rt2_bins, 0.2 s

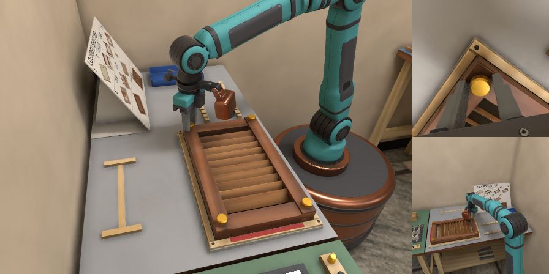R 716 222 69, 0 0 -100, -59 -81 0, 32. Camera 793 966 607, -13 -77 -62, -99 16 2

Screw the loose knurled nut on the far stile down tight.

0 128 128 127 128 128 214 182
